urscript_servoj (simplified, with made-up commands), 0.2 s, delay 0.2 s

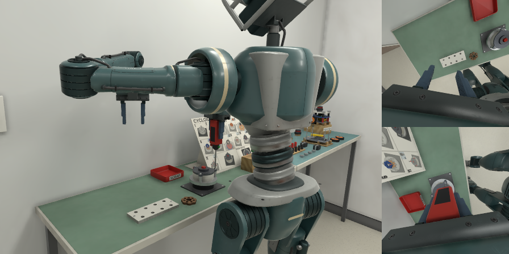R joints 89 24 -95 115 -93 86 -11, 353 -37 235, -1 -1 -100, -98 -21 1, 42. L joints 89 80 -77 126 97 -100 26, 340 331 325, 0 0 -100, -34 -94 0, 52. Torso joints 501. Base. Camera -599 629 503, 85 -48 -20, -49 -87 2
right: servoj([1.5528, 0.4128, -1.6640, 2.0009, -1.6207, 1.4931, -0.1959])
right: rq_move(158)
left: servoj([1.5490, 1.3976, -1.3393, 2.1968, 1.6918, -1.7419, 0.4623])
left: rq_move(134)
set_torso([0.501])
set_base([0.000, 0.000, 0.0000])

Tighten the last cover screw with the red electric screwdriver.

right: servoj([1.5384, 0.4167, -1.6788, 2.0025, -1.6439, 1.4784, -0.1958])
right: rq_move(181)
left: servoj([1.5501, 1.3939, -1.3390, 2.1924, 1.6927, -1.7441, 0.4617])
